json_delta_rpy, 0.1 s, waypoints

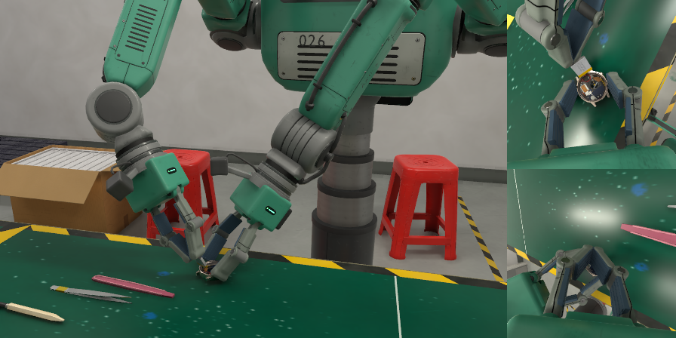R 585 -104 50, 11 57 -81, -2 -82 -58, 0. L 548 -89 18, 45 -46 -77, -71 -71 0, 41. Camera 1062 176 347, -88 -35 -31, -37 93 0

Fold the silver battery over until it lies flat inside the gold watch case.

{"right": {"position": {"x": -18.5, "y": 8.4, "z": -7.6}, "rotation": {"roll": -0.5, "pitch": -3.2, "yaw": 13.9}}, "left": {"position": {"x": 0.6, "y": 0.1, "z": -1.4}, "rotation": {"roll": 0.2, "pitch": -0.2, "yaw": -0.2}, "grip": 0.31}}
